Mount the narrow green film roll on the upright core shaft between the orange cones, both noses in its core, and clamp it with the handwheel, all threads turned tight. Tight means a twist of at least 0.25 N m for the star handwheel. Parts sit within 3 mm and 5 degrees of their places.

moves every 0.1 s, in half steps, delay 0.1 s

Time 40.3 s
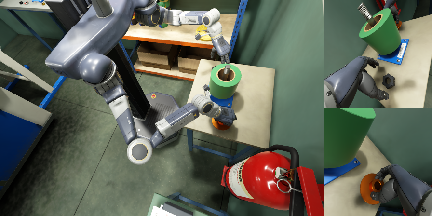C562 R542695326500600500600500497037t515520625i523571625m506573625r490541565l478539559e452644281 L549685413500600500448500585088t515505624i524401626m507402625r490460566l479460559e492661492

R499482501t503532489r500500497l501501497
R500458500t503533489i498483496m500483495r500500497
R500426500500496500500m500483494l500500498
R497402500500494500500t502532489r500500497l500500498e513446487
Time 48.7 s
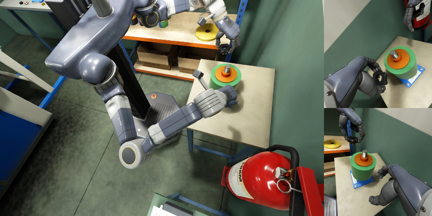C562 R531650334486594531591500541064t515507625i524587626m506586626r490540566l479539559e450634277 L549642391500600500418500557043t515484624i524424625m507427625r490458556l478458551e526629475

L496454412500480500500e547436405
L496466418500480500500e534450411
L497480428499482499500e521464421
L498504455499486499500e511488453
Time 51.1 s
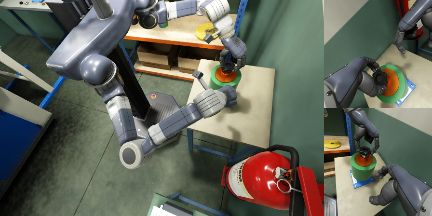C562 R531650334486594531591500541064t515507625i524587625m506586626r490540566l479539559e451635277 L549646370492600499424495565043t516484624i523425625m506428624r490457556l478458551e532628458

L494508500501536501500
L496508501500532503500
L496508501501520504500
L496508501503508503500
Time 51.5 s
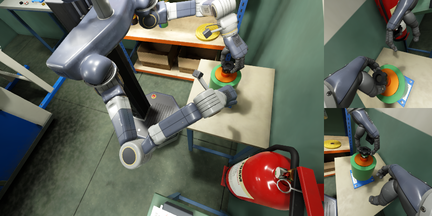C562 R531650334486594531591500541064t515507625i524587626m506586626r490540566l479539559e451635277 L548646370491600500440495580043t515484624i523425625m507428625r490457556l478458551e531630460

hold
hold
L500508497t501482497i499509499m499507498
L506506492t501500500i500501500m500501500
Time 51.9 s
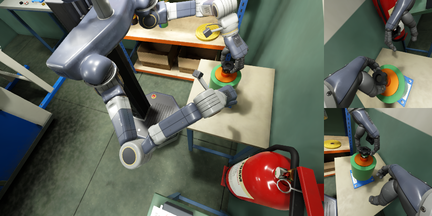C562 R531650334486594531591500541064t515507625i524587626m506586626r490540566l479539559e451635277 L548646370491600500441494580043t515485624i523425625m507428625r490457556l478458551e531630459

L509502489t500501500i500498500m500498500
L513500490t501500500i500495500m500496501
L525500498500500497500t500499499i500494500m500494500e501490499
L537498503499498496500t499499499i500492500m500490500r500501502l500501501
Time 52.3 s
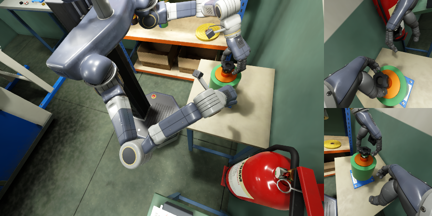C562 R531650334486594531591500541064t515507625i524587626m506586626r490540566l479539559e451635277 L551646368491600502441493581059t517497624i523422625m507425625r490457556l478458551e532629458

L543498495499498496500t497497500i500492500m500489500r500502506l501503503
L540498481499498496500t498495500m499492500r500501504l500501504
L527498465500498494500t501494500m499496500r500501503l500501503
L512498458500498494500t503492500r500501505l500499504
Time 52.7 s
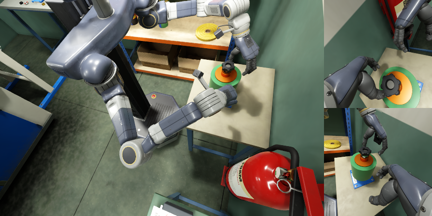C562 R532650334486594531591500541064t515507625i524587626m506586626r490540566l479539559e451635277 L560646366494600501440495580068t510497623i523414625m507414625r490459560l478460555e533628455

L492496457499498496500t506492501l501501504
L477496461497496494500t508494501r500500504l501501504
L462496470t510498501
L455498485499496496500t509503501
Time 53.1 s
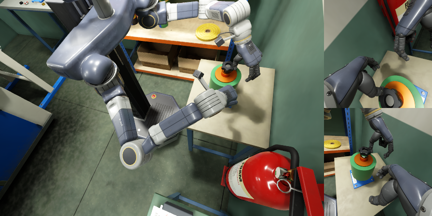C562 R531650334486594531591500541064t515507625i524587625m506586626r490540566l479539559e451635277 L557646357497600500439498579055t512484624i523414625m506414625r490460565l479461559e534627449

L453500504500496494500t508507501e500496508
L459500521t504509500
L471498534500498497500t501509500
L484500541499498499500t499509500
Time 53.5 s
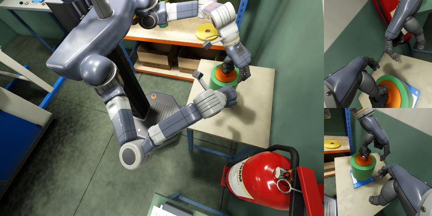C562 R531650334486594531591500541064t515507625i524587626m506586626r490540566l479539559e451635277 L549646360500600500437500577060t521489625i523414625m506414625r490460566l479461559e533627452

L502500542t497507500
L518500541500498500500t495505500
L531500532t493502499
L539500518500498500500t492499499
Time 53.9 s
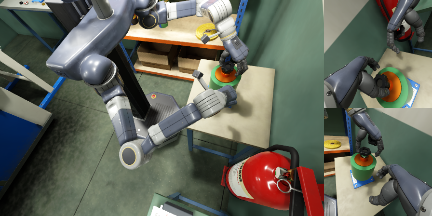C562 R531650334486594531591500541064t515507625i524587626m506586626r490540566l479539559e451635277 L552646368500600500436500577070t520499624i523414625m506414625r490460566l479461559e532629459

L542500501500498500500t492496500
L540498484500498500500t494494500
L530498468t498493500e507488473
L516498459499498499500t501492500e509484463
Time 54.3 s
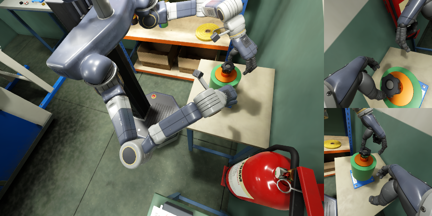C562 R531650334486594531591500541064t515507625i524587626m506586626r490540566l479539559e451635277 L560646366499600500434499575069t509498623i523414625m506414625r490460566l479461559e532628456

L496498456t504492501e508488465
L479498459500498500500t507493501
L465500467500496500500t510497501
L455500480t511502501
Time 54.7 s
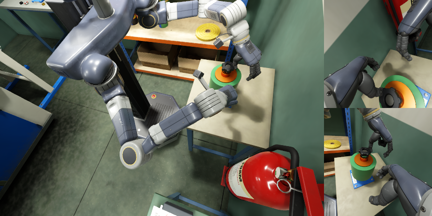C562 R531650334486594531591500541064t515507625i524587626m506586626r490540566l479539559e451635277 L558646358500600500433499574055t509484623i523414625m506414625r490460566l479461559e534626450

L452502499t511507501
L457502516500498500500t507510501
L470502532500496500500t503511501
L481500538t500510500
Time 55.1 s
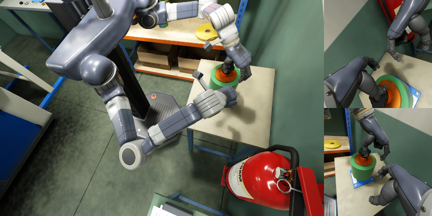C562 R531650334486594531591500541064t515507625i524587626m506586626r490540566l479539559e450635277 L550646360500600500432500573060t521489625i523414625m506414625r490460566l479461559e533627452

L493500527t497508500
Lt495506499
Lt494503499
Lt494501499
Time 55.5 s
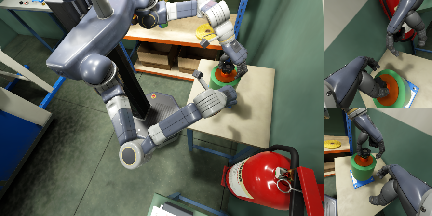C562 R531650334486594531591500541064t515507625i524587626m506586626r490540566l479539559e451635277 L549647364500600500431499573068t520497624i523414625m506414625r490460566l479461559e533628454

Lt493500500
L503498511t493499500
L511498528500498500500t494498500e495500524
L522498534t494496500e494502531
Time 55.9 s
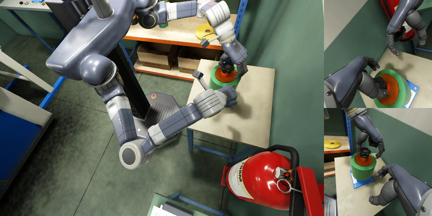C562 R531650334486594531591500541064t515507625i524587626m506586626r490540566l479539559e451635277 L549647366499600500431499572069t517498624i523414625m506414625r490460566l479461559e532628457

L535500527499498499500t494495500e494506523
L542500512t495493500e499502504
L543500495500498500500t497492500e503496492
L534500478t500491500
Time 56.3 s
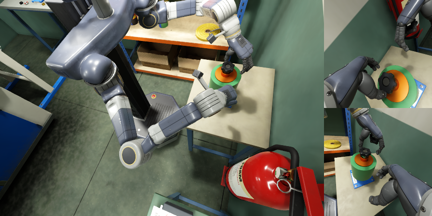C562 R531650334486594531591500541064t515507625i524587626m506586626r490540566l479539559e451635277 L558647369500600500430500571068t510497624i523414625m506414625r490460566l479461559e532628459

L523498466500498500500t502491500
L506498460t505492501
L489500457499498499500t506495501
L474500464t508498501
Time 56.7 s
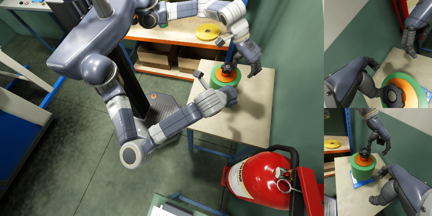C562 R531650334486594531591500541064t515507625i524587626m506586626r490540566l479539559e451635277 L561647361499600500429500570058t508487624i523414625m506414625r490460566l479461559e533627452

L461500474500498500500t509502501
L453502489500496500500t509506501
L453502509t507510500e499502504
L461502526t503511500e497502520
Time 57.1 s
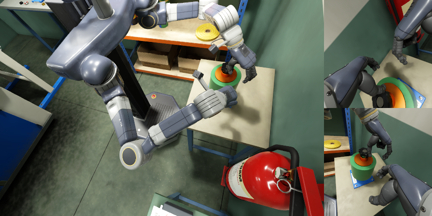C562 R531650334486594531591500541064t515507625i524587626m506586626r490540566l479539559e450635277 L553647358500600500428500569056t519485625i523414625m506414625r490460566l479461559e534627449

L473502538500498500500t499511499e495506530
L487502544t496509500e494508534
L505500545500498500500t494507499
L521500541500496500500t493504500
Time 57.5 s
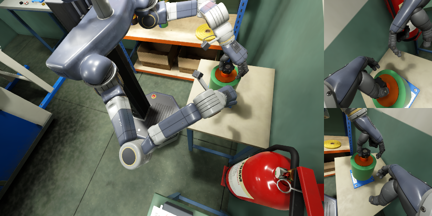C562 R531650334486594531591500541064t515507625i524587626m506586626r490540566l479539559e451635277 L550647366500600500427500568068t521497624i523414625m506414625r490460566l479461559e532628456

L532500530t493500500
L539500515t493497500
L542500498500498500500t494494500
L536500482t496492500
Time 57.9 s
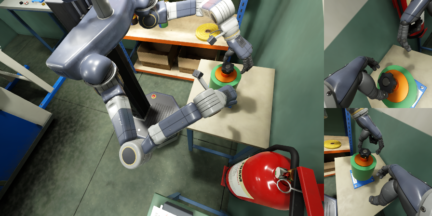C562 R531650334486594531591500541064t515507625i524587626m506586626r490540566l479539559e451635277 L558648370499600500425500566071t512500624i523414625m506414625r490460566l479461559e532629459

L525500468500498500500t500491500
L511500459t503491501
L494498456499498499500t506492501e508486465
L477498461t509495501
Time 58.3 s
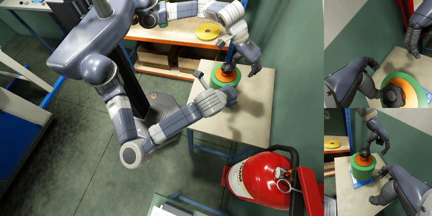C562 R532650334486594531591500541064t515507625i524587626m506586626r490540566l479539559e451635277 L562648362499600500425500566061t507490624i523414625m506414625r490460566l479461559e533627452

L461500471500496500500t510499501
L454502487t510504501
L452502505t508508501
L460502522500498500500t504510500
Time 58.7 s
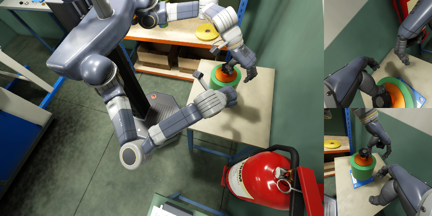C562 R531650334486594531591500541064t515507625i524587626m506586626r490540566l479539559e451635277 L554648358499600500424499565055t519484625i523414625m506414625r490460566l479461559e534626449

L471502536500496500500t500511500
L487500544t497510500
L502500545500498500500t495508500e492506538
L509500536t493505499e494502531
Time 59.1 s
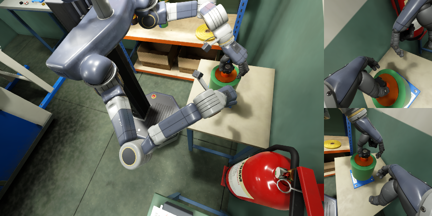C562 R531650334486594531591500541064t515507625i524587626m506586626r490540566l479539559e451635277 L550648366500600500422500563067t522496625i523414625m506414625r490460566l479461559e533628456

L507500518t492501499
Lt493499499
Lt494497500
Lt494495500
